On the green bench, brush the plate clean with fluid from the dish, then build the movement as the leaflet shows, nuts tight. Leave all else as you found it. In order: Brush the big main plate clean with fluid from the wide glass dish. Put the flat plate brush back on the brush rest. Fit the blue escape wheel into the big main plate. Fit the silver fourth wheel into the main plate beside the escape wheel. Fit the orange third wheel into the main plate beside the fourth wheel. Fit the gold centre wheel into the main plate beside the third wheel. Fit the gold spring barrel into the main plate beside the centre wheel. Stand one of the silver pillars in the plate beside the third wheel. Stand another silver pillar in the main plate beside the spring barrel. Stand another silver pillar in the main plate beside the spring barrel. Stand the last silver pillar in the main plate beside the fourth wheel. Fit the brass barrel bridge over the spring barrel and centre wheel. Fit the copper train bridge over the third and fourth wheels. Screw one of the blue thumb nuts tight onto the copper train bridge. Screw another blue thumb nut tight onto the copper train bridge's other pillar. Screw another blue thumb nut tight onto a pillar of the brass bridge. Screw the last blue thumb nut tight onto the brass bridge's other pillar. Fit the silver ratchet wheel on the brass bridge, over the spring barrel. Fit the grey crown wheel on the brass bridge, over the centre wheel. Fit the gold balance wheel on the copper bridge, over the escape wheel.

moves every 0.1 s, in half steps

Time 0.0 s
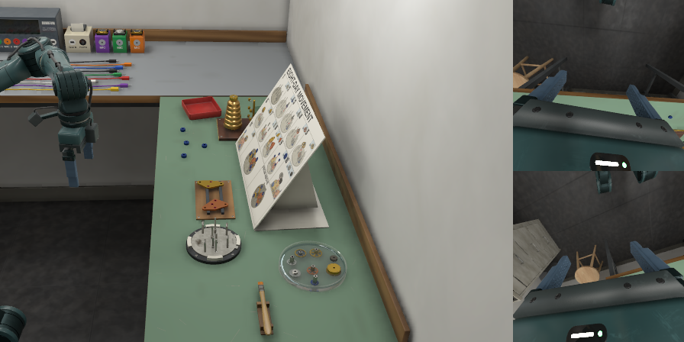C533 R382677448500600500504500600110e327625398 L411696542500600500504500600110e373653606

hold
R500494500 L500494500
R500482500e500482500 L500480500e500482500
R500464500e500464500 L500464500e500464500
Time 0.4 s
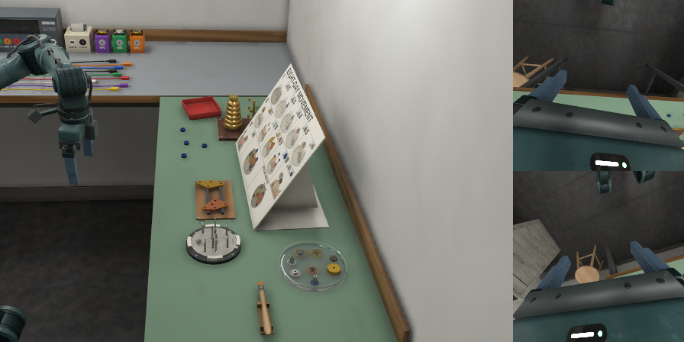C533 R382674448500600500504500600110e327624398 L411693542500600500504500600110e373652606

R500454500e500456500 L500454500e500456500
R500450500e499456501 L500450500e499454499
R500456500e499458501 L500456500e500458500
R500462500e500460500 L500462500e500462500
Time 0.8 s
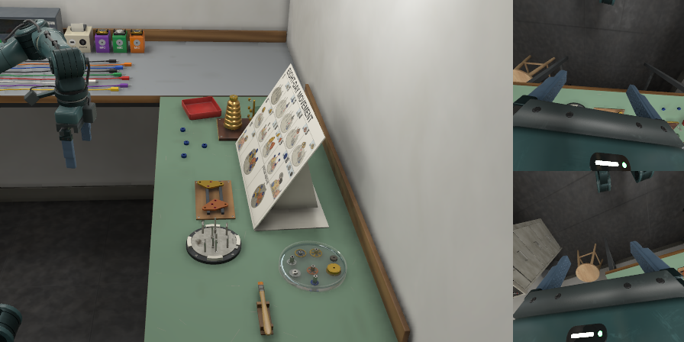C533 R382663448500600500504500600110e326614398 L411683542500600501504499600110e373642606

R500472500e503464497 L500474500e501466501
Re503478497 L500488500e500480503
hold
hold
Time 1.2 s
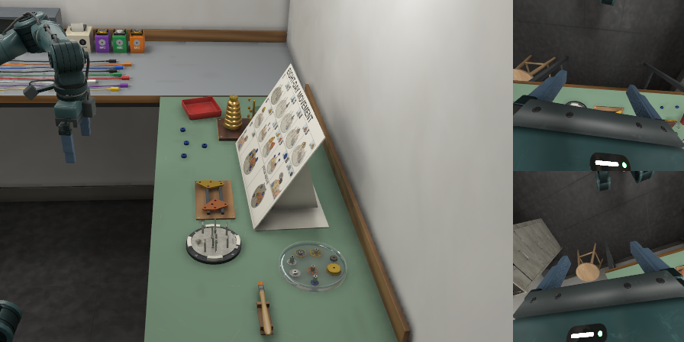C533 R382661448500600500504500600110e327609398 L411680542500600500504500600110e373637606

R500498500
hold
hold
B504502501
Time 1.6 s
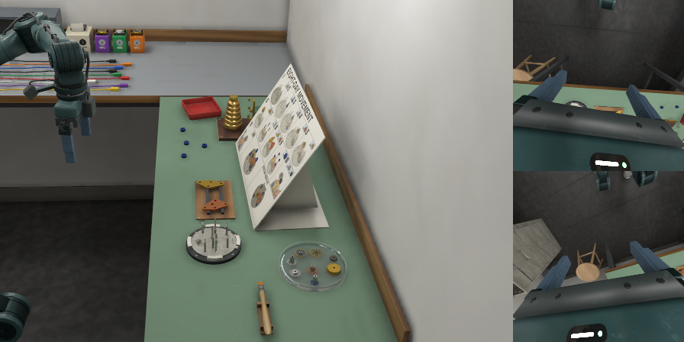C533 R382661448500600500504500600110e327609398 L411680543500600500504500600110e373637606

B512504501
B521507502
B529510504
B536513505
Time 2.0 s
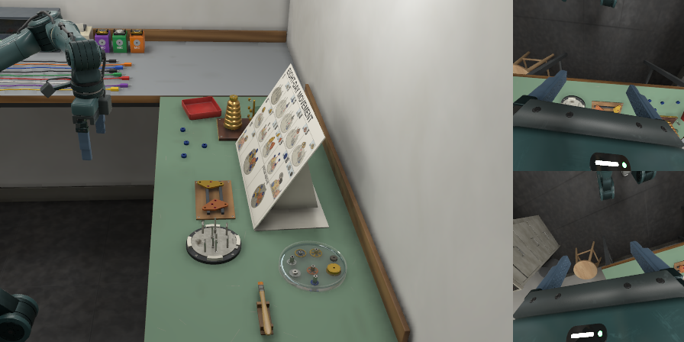C533 R393661452500600500503500600110e336609400 L421680547500600501503499600110e381637609

B542516505
B549518506
B554519507
B558521507
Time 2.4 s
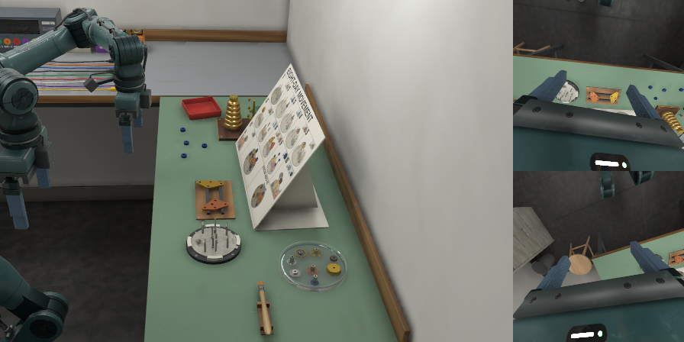C533 R417661461500600500501500600110e360609408 L443680556500600501501499600110e401637618

B560522507
B563523508
B565523508
B564523508
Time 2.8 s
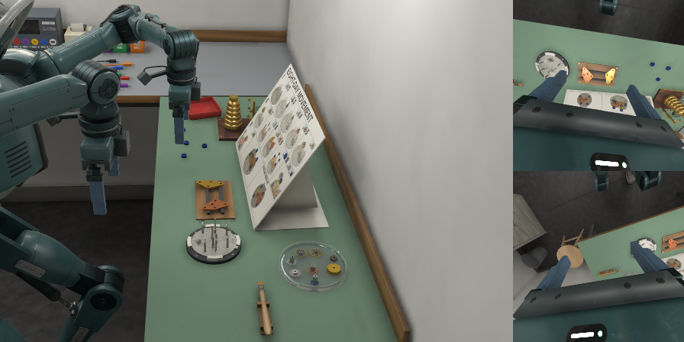C533 R447661473500600500499500600110e390609419 L471680569500600500498500600110e426637629

B562523508
B561522508
B556520507
B552519506
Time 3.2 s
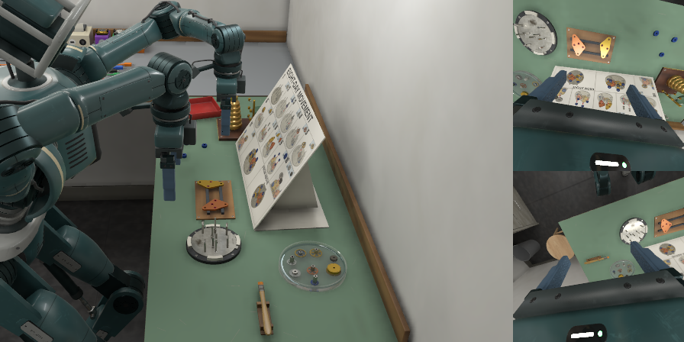C533 R474661485500600500497500600110e419609430 L496680581500600500496500600110e451637641

B547517505
B541515505
B534512504
B526509503
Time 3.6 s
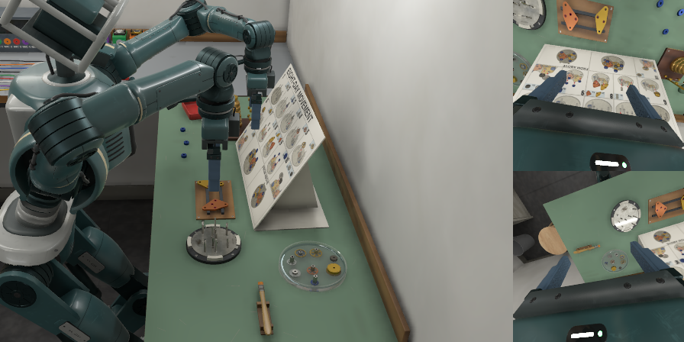C533 R492661493500600500495500600110e439609438 L512680590500600500495500600110e467637649

B518507503
B509504502
hold
hold
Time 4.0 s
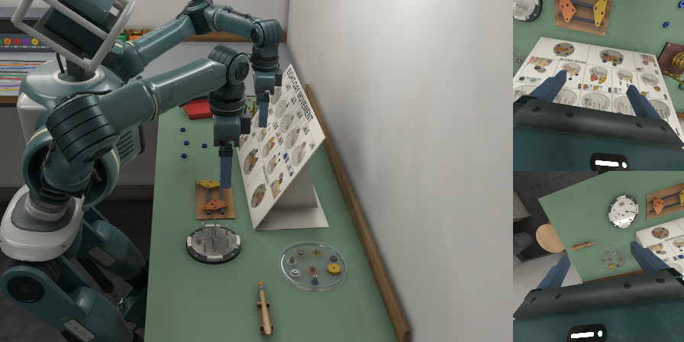C533 R495661495500600500495500600110e445609440 L515680592500600500494500600110e472637652

hold
hold
hold
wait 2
R501500499500502500500
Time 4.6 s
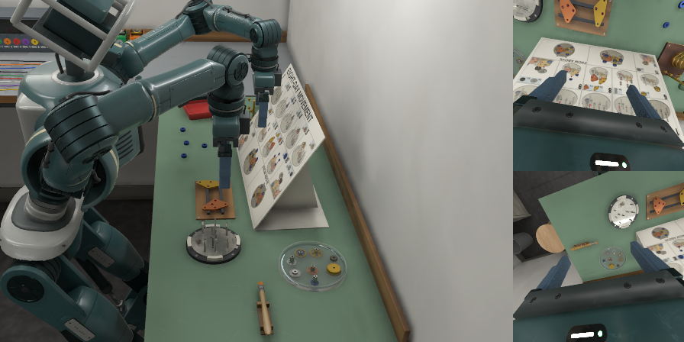C533 R495661495500600500495500600110e445609440 L515680592500600500494500600110e472637652

R503498492501504499500
R503496483501510499500
R505494473502516496500e481502488
R507494463503522494500e472504485
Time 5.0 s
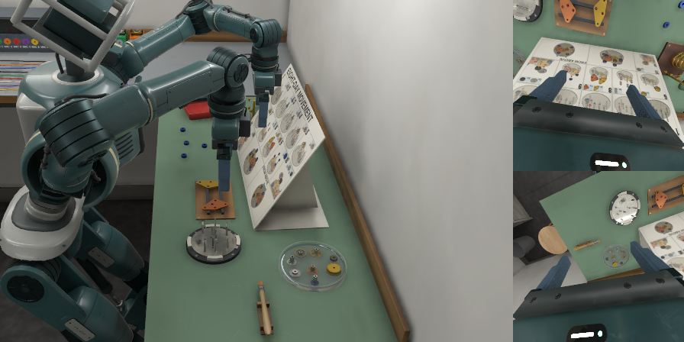C533 R496660493501600500501500600110e443610438 L515680592500600500494500600110e472637652

R507492455506526495500e468510480
R508492447506530495500e464514476
R508494441509534495500e461518473
R507496434509538495500e459524470
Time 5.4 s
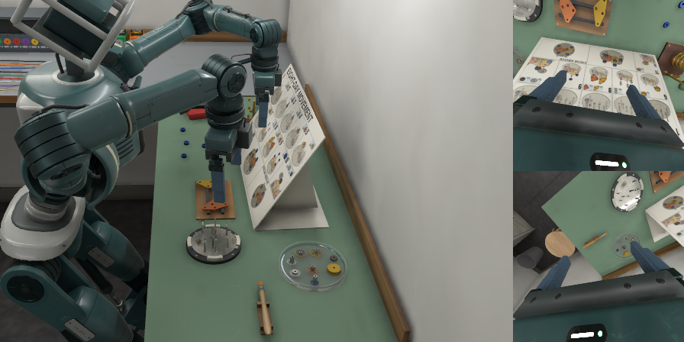C533 R498658480507600505525493597110e435613433 L515680592500600500494500600110e472637652

R504500431512542495500e457530469
R500506429514544495500e456536467
R499512428517544498500e459542467
R498520431518544499500e462550467
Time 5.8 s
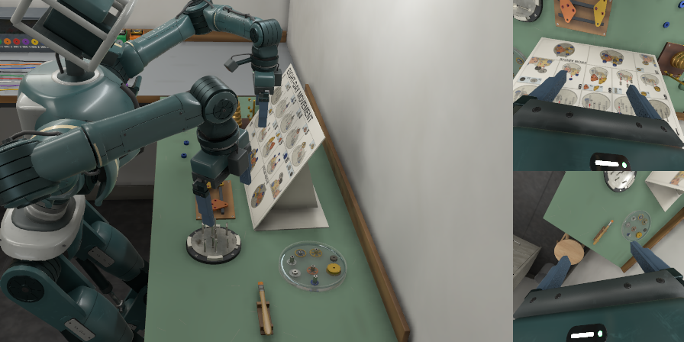C533 R498660464513598514555481582110e425621425 L515680592500600500494500600110e472637652

R498528436520544501500e469556469
R499536443523542504500e474562469
R502544452524540505500e483564472
R504552463524538508500e490564477
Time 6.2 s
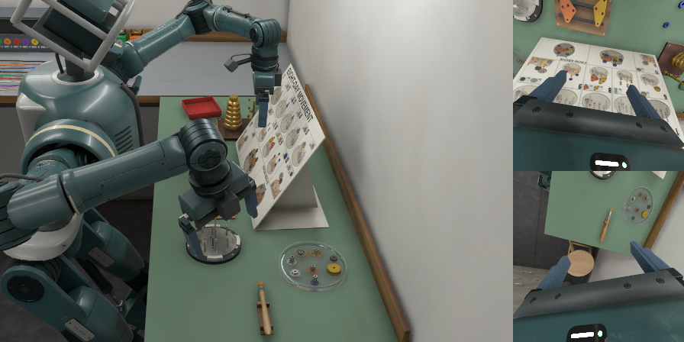C533 R498667452517595526578471555110e419635418 L515680592500600500494500600110e472637652

R508556476524534511500e501568480
R515560489522530512500e511572482
R517560503521524514500e523568487
R521558516519522515500e530560491
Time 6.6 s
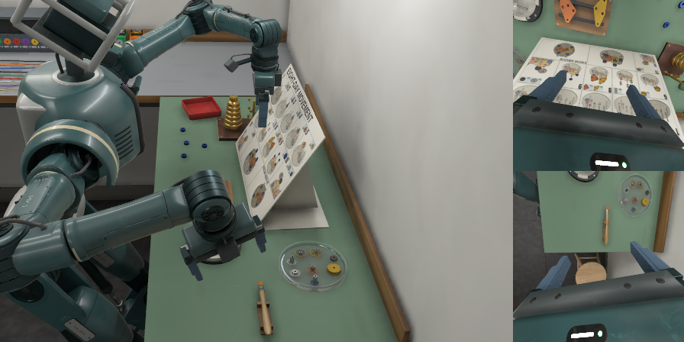C533 R501680449517591539591470530110e421651414 L515680592500600500494500600110e472637652

R524554526515518516500e538554494
R527550535512514516500
R528546542509510516500
R529542546506508516500e552534506 Le499500501
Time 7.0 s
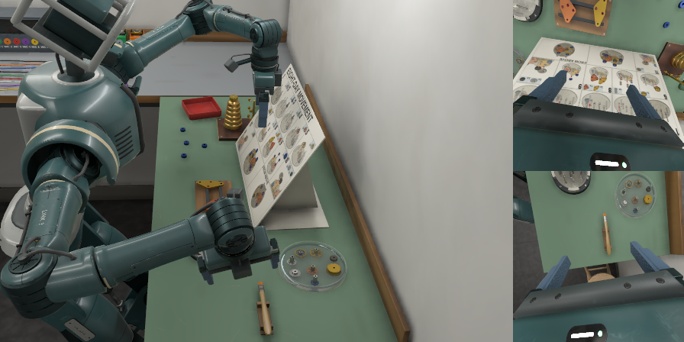C533 R507692457510588546596480517110e430662414 L515680592500600500494500600110e472637652

R529536549502508514500e553520508
R529530552499506514500e556512511
R525526548497504514500e552506512
R521518540494504511500e548498513
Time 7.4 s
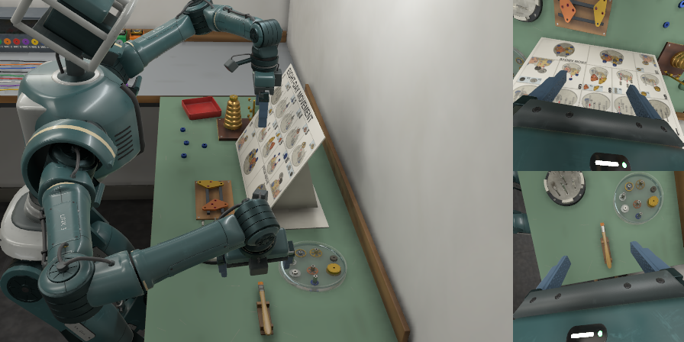C533 R513699467502589546599491513110e442665417 L515680592500600501494500600110e472637652

R518514538491502508500e542494513
R517512533490502507500e540494514
R515510527491502505500e533492513
R513506523493502504500e529488511
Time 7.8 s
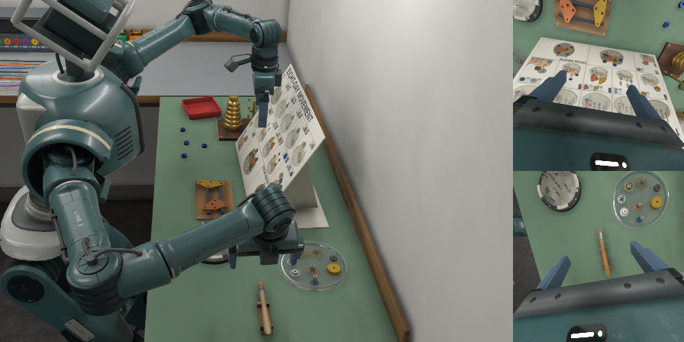C533 R516701475498592540599497511110e451664420 L515680592500600501494499600110e472637652

R512504519491502502500e524492511
R508504514491502502500e521494508
R505502509494502503500e514494506
R504500504e508494503
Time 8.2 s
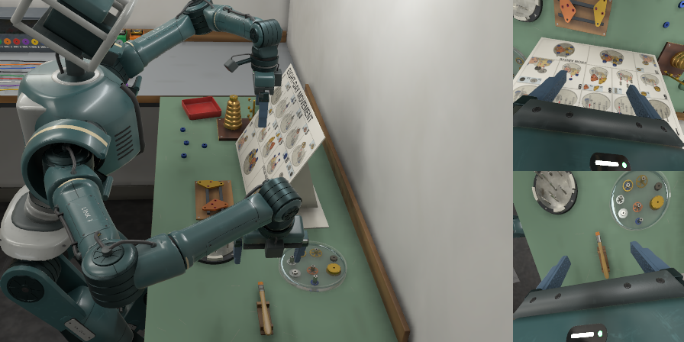C533 R519702478497594535600500510110e456662422 L515680592500600500494500600110e472637652

Re503496500
hold
hold
R500510503503500500460 L494500511500506500460
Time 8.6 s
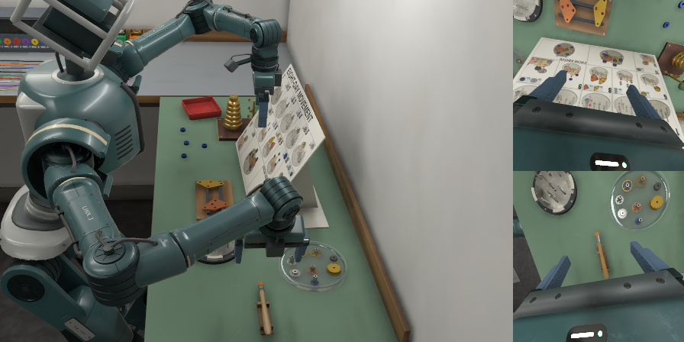C533 R519702478497594535600500510110e456661422 L515680592500600501495499600110e472637652

R500524503511500500460 L486500524500514500460
R498546504521500502460 L474502543500526500460
R498562507530500503460 L464502561500536500460
R500570508532500503460 L455502577500544500460
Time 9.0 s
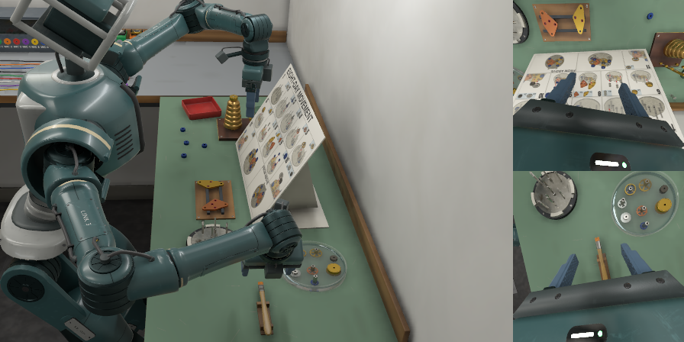C533 R518712479495588548600500510079e453665421 L510680601500600500513500599079e465640660

R501564507532500503460 L451504586500550500460
R500550506524500502460 L455506593500554500460
R500532503514502501500 L461508596501558501500
R499514501506500500500 L469510596500558500500
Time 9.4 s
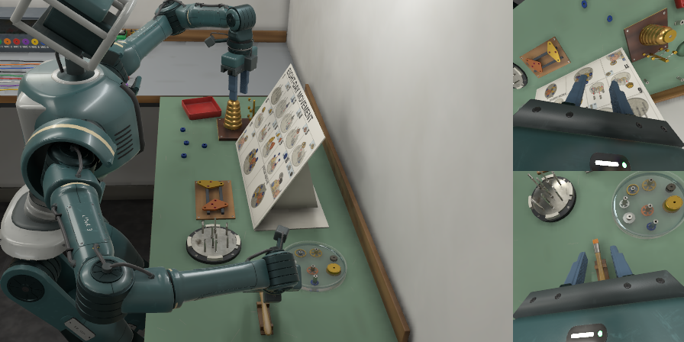C533 R518723480494577563600500509038e452670421 L499682624501600500556500583038e449647673

L478512597500558500500
R501500501500500500500 L483514600501560501500
R501500501 L490518602501558501500
L500520600500556500500
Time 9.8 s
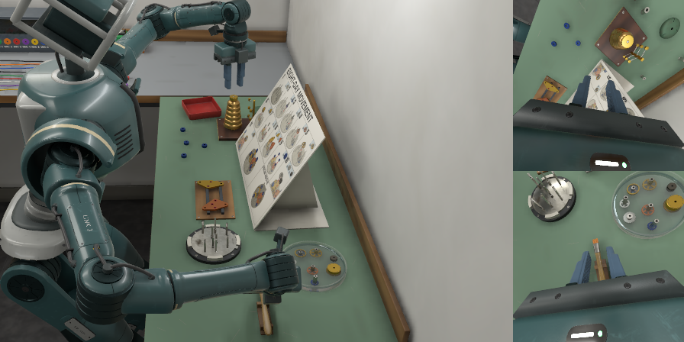C533 R518723480494577564600500509030e452670421 L496686646500600500586501551030e435654680

L509520601501556499500
L516522597501554499500
L520524596501554499500
L524524587501548499500
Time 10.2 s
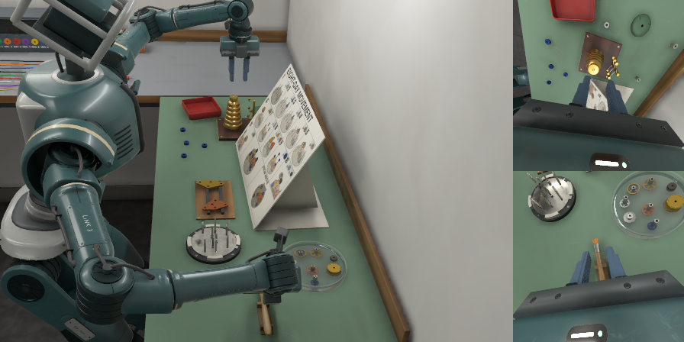C533 R518723480494577564600500509030e452670421 L499690665500600500598500518030e429657682

L525520575501542499500
L521514552501530499500e507492496
Re501496499 L514508530501518499500e507490499
L508502512501508499500e504496499
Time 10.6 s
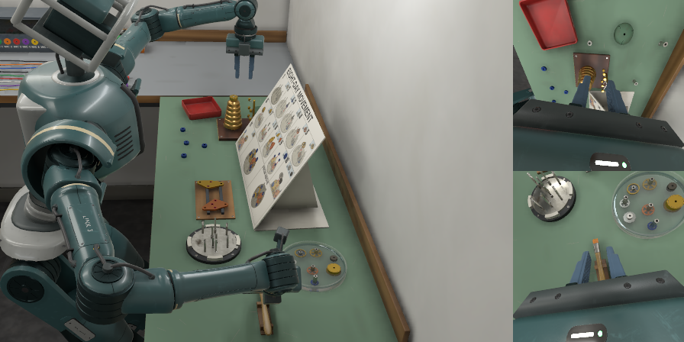C533 R518723480494577563600500509030e452670421 L503693678500600500600500494030e430656681

Le503502500
L500500500
hold
R500502500500500500494
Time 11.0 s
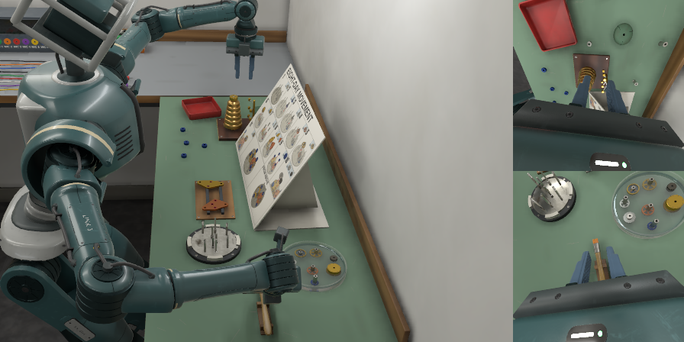C533 R518723480494577564600500509030e452669421 L503693678500600500600500493030e430656681

R497508500
R496516501
R496526501501500501500
R496532501
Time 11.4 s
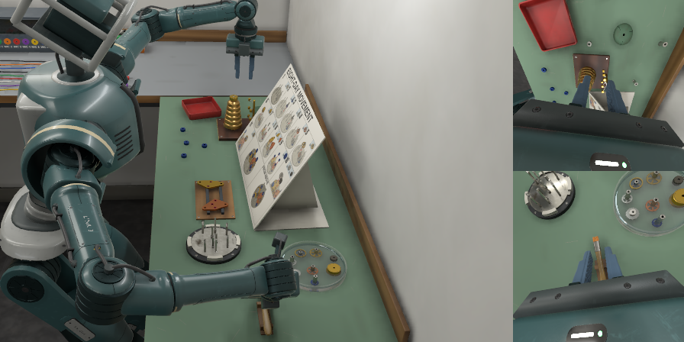C533 R518728481494577564600500509024e452670421 L503693678500600500600500494030e430656681

R496528501
R499520501
R500512500
hold
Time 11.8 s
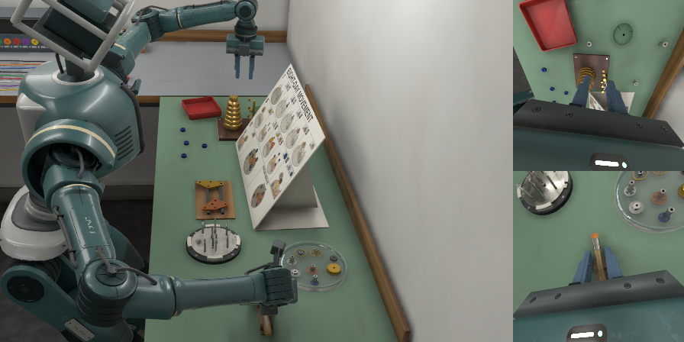C533 R517732481494577564600500510024e452672421 L503693678500600500600500494030e430656681

hold
R500500500500498500476
hold
hold
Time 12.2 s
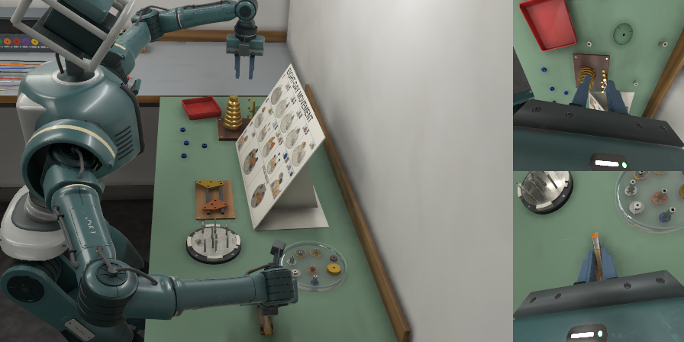C533 R517732481493577564599500510011e452672421 L503693678500600500600500494030e430656681

hold
hold
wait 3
R500490500
R500480500500502500500
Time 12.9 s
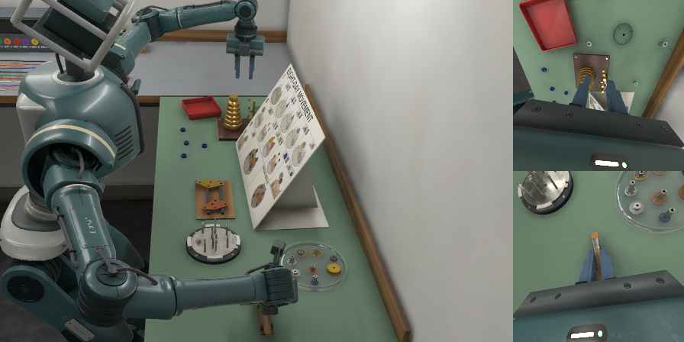C533 R517731481493577564599500510010e452671421 L503693678500600500600500494030e430656681

R503468500496506498500
R507460502493512498500
R511462506489518500500
R514470506484524501500
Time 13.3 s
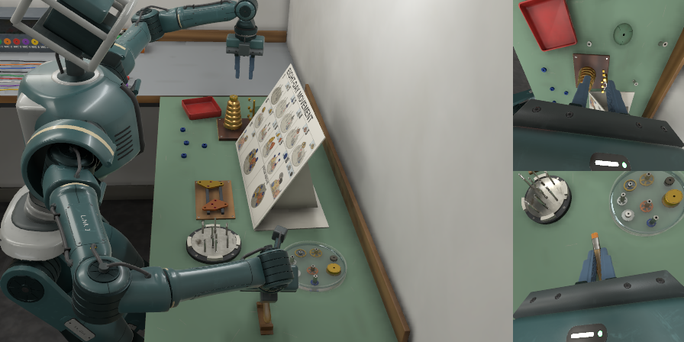C533 R519723481499580560600500502010e451669420 L503693678500600500600500494030e430656681

R517476506482528501500
R518482508479534503500
R521484511474542507500
R525486512470550509500
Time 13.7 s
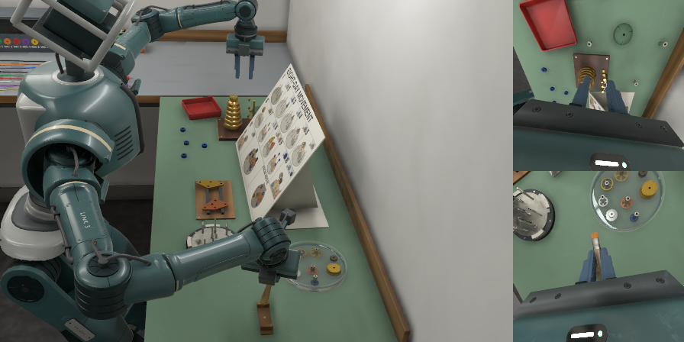C533 R522719483509587548598501480010e452666421 L503693678500600500600500494030e430656681

R526488514466556513500
R526490514467560517500e565480535
R524494514469560523500
R521494514472560526500
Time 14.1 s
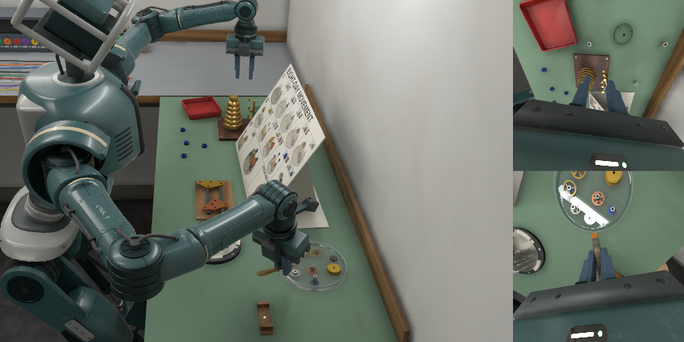C533 R528717486513597519581501441010e466663428 L503694678500600500600500494030e430657681

R519498515473560527500
R518500516476560530500
R515502519482556530500
R512502519488548528500
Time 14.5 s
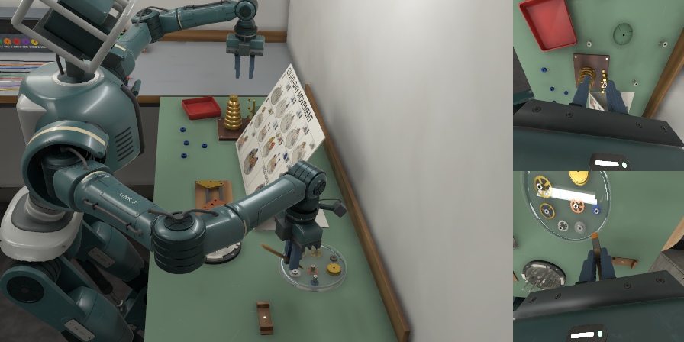C533 R533716489492600497542501409010e480661442 L503693678500600500600500494030e430657681

R509504516491542525500
R508504514493534522500
R505506512497524517500
R505508509500518511500
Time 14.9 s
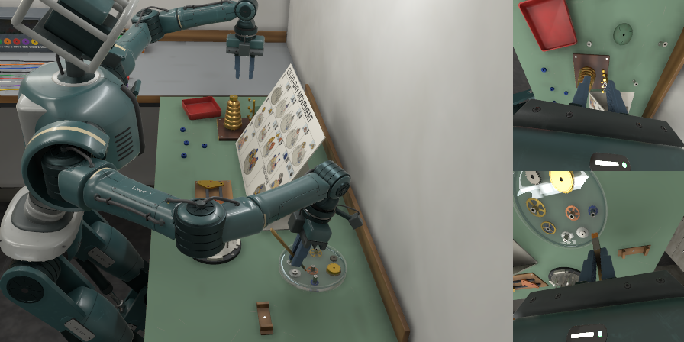C533 R534717493474596496516500401010e487661452 L503693678500600500600500494030e430657681

R504520504500512506500
R501530501500506503500
R501534501
R501530501
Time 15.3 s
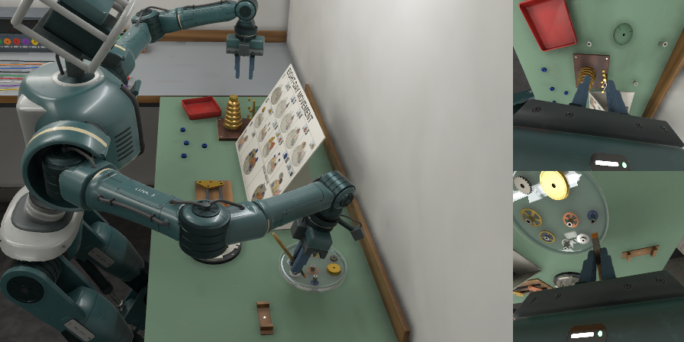C533 R535723493471596498510501400010e488664454 L503693678500600500600500494030e430657681

R500518500
R499508499
hold
hold
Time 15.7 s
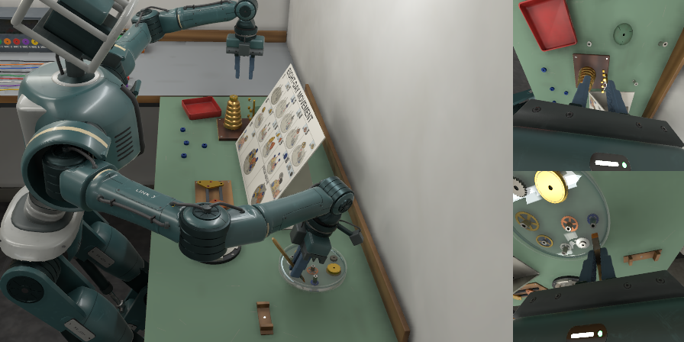C533 R535725493471596498510501401010e488666454 L503693678500600500600500494030e430657681

hold
hold
R501502501
hold
